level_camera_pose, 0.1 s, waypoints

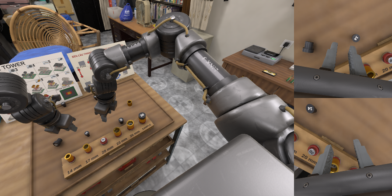R -196 474 353, -20 98 4, 20 0 98, 42. L -346 484 287, 3 97 23, 99 0 -11, 23. Base. Camera 595, 0 71 71, 100 0 0
R451619338480598504520500598042 L414621322503597523599500489023 B500500500

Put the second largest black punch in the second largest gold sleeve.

R451618338 L406621319504592540599500489044
